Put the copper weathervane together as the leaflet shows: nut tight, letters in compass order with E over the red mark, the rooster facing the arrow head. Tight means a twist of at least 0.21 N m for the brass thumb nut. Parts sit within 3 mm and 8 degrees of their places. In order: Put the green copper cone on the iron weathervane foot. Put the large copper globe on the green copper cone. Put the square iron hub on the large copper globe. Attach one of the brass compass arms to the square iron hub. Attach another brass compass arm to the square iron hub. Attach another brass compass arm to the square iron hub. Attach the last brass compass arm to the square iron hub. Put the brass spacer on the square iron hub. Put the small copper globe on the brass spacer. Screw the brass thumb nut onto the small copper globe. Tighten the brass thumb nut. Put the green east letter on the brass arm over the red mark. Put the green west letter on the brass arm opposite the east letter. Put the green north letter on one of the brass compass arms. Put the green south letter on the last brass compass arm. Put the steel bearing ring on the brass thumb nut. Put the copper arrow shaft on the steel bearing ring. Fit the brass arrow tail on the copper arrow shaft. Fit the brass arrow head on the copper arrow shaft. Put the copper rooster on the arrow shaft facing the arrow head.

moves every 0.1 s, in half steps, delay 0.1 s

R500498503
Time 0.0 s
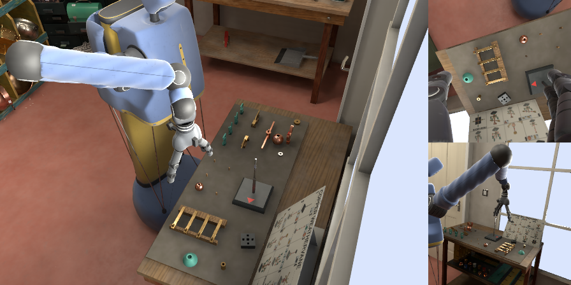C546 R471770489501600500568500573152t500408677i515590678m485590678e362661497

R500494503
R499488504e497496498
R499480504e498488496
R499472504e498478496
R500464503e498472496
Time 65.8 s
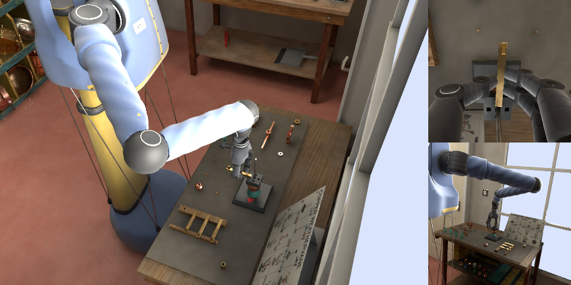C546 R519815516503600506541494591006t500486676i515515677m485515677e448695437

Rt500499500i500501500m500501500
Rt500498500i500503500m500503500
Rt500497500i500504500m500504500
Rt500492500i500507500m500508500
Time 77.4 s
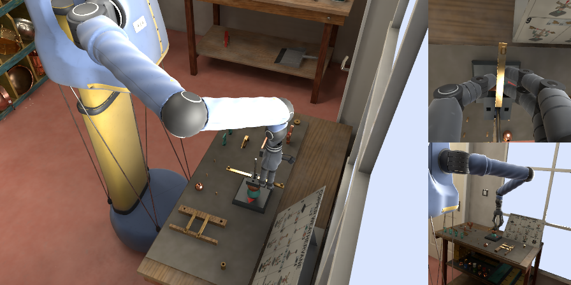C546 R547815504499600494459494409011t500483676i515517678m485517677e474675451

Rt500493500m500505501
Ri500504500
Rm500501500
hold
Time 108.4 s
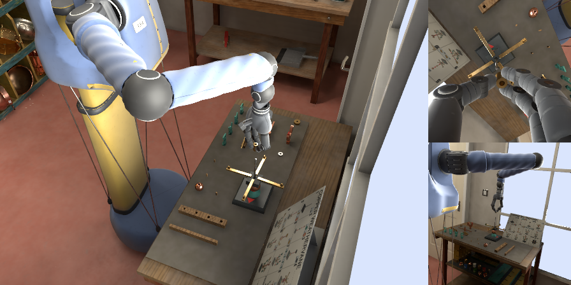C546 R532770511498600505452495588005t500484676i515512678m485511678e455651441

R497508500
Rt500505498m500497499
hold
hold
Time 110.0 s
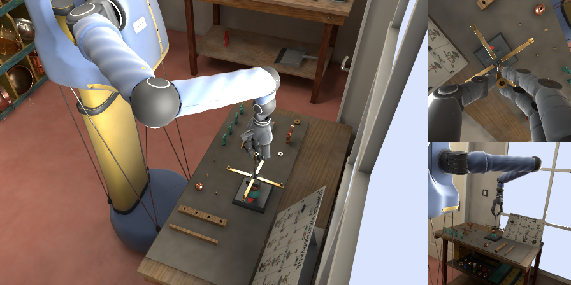C546 R533782510497600505452494588005t500484676i515512678m485511678e459656442

R498502503
hold
hold
hold
R499516504
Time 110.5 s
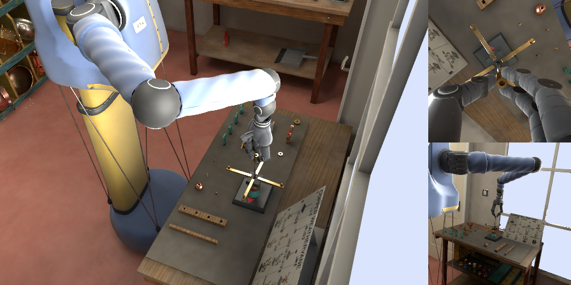C546 R533784510496600505452494588005t500484676i515512678m485511678e459657442

R499538504
R498556503
R499564502
R497570500i500494498m500496499e510540502
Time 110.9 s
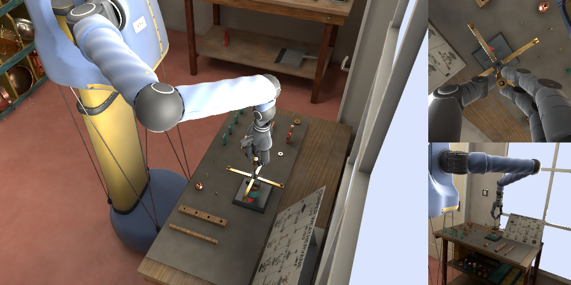C546 R533791510496600505452494588005t500484676i515512678m485511678e461662443

R496568502t500506498e514536508
R498554503t500507498
R497542505m500495498
R498526503
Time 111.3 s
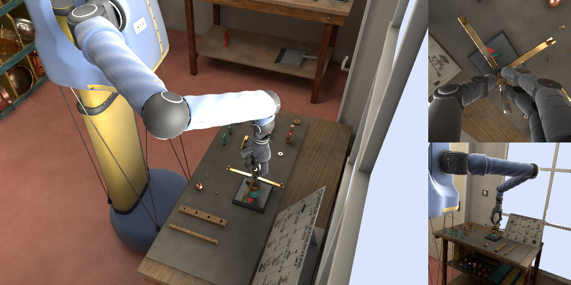C546 R533806510496600505452494588004t500484676i515512678m485511678e464669444

R498520503
hold
R498502503t500504499i500496499m500497499
Rt500505498i500495498
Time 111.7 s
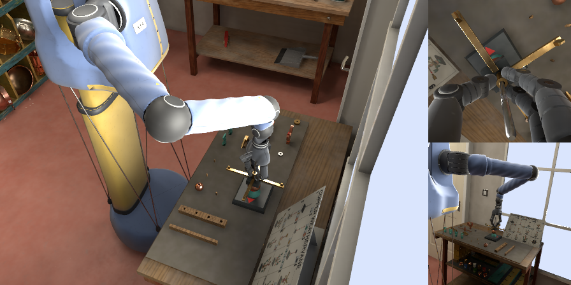C546 R533810510497600505452494588004t500485676i515512678m485511678e464672444

Ri500494498m500496498
Ri500495498m500497498
Rt500501500i500498500m500499500
Rt500499500i500501500m500501500
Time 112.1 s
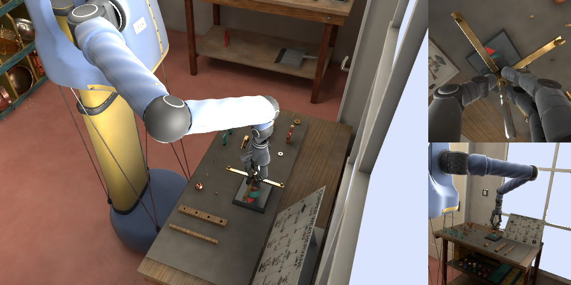C546 R533810510497600504452495588004t500485676i515512678m485511678e464672444

Rt500497500i500502500m500502500
Rt500496500i500504500m500503500
Rt500495501i500505500m500505500
Rt500486501i500513500m500514500
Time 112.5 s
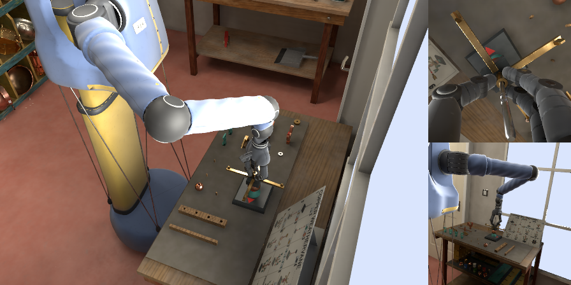C546 R533810510497600505452494588007t500484675i515514678m485513678e464672444

Rt500484502m500512500
Rt500491501
Rt500499500i500506500m500506500
Rt500503500
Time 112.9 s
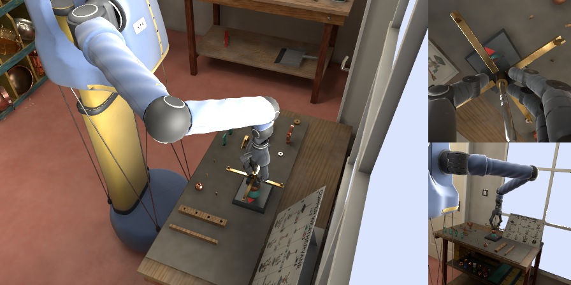C546 R533811510496600505452494588033t500470677i515525678m485525678e464673444

Rt500503500
Ri500499500m500499500
Ri500498500
hold
R500492503
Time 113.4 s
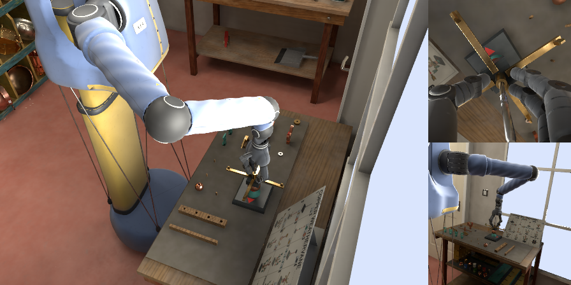C546 R533811510496600505452494588031t500473677i515527678m485527678e464673444

R499472502i500499500
R498450503t500495500i500504500m500504500
R492426504t500488500i500512500m500511500
R480418508i500511500e475456487
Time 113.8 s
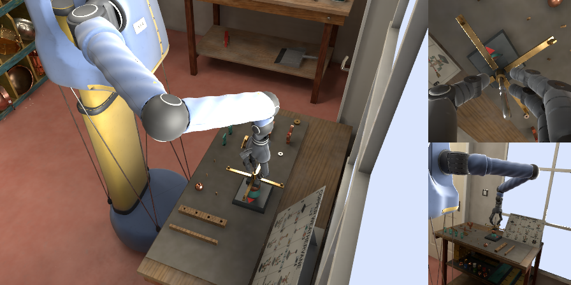C546 R533804510497600505452494588034t500471677i515527678m485528678e463670443

R449456513e469480485
R417506520e461510480
R401538523498500499500e457530477
R401538523498500499500e457530477
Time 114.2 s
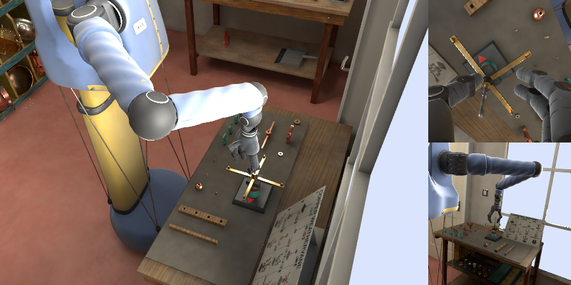C546 R520798512497600504452495588053t500461677i515537678m485537678e456666440

R398542524e459530478
R400542525500500500500
R401540526498500499500
R400544525
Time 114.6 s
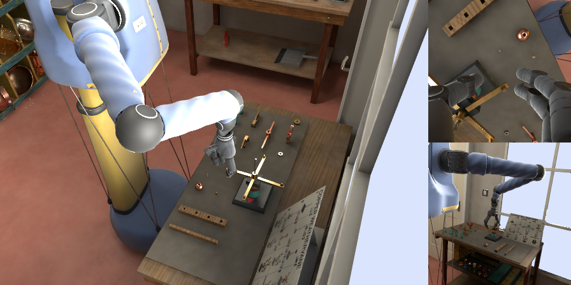C546 R499808516498600503452496588053t500461677i515537678m485537678e448671435

R403546523e458540483
R412554521500500500500e466542489
R434566517e479548495
R455572512
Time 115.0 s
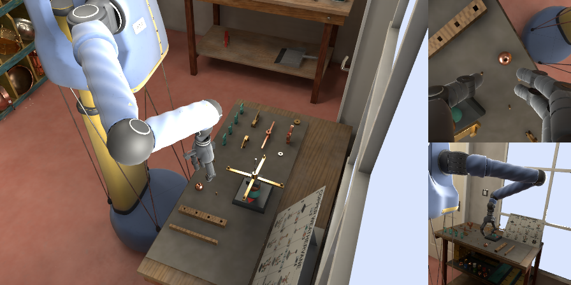C546 R480819520499600503452497588053t500461677i515537678m485537678e441680432

R477564508e478558497
R489548505500500497500e471556497
R496524502500500497500e473536496
hold
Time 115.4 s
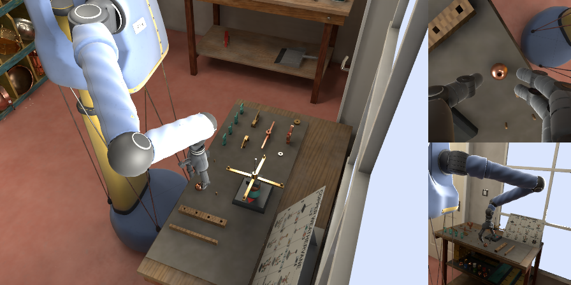C546 R475832521499600502452497588053t500461677i515537678m485537678e439692433

hold
hold
R500514503
R500530503
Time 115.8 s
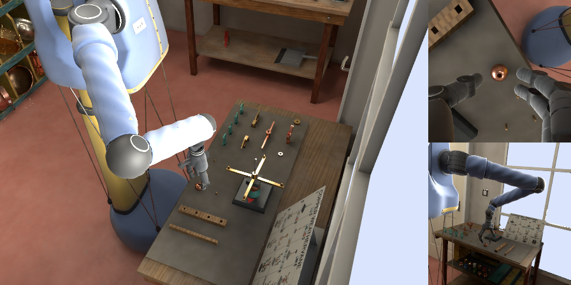C546 R475833521499600502452498588053t500461677i515537678m485537678e438694432

R499534502
R500532500
R499528502
R498524503
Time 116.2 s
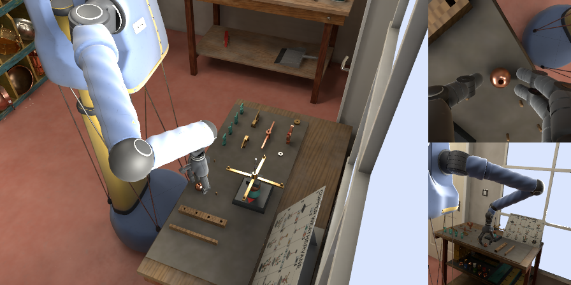C546 R476841520499600502452497588053t500461677i515537678m485537678e438698433

R498514503
hold
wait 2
Rt500505500i500495500m500496500
hold
